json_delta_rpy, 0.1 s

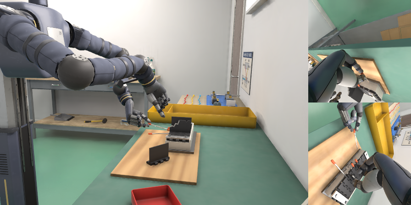R 549 -15 130, 48 -26 -84, 4 96 -27, 9, tips 15 30 125, 15 64 126, 6 43 74, -10 40 66, -21 39 60. L 468 132 48, 93 -10 -35, 33 63 70, 0, tips 15 -37 125, 16 -56 126, 6 -44 66, -10 -42 59, -21 -40 55. Base. Camera 630 -1007 373, -11 97 -19, 99 12 1

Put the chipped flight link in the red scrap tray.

{"right": {"position": {"x": 8.3, "y": -0.6, "z": 4.4}, "rotation": {"roll": 2.0, "pitch": 2.9, "yaw": -1.2}}}
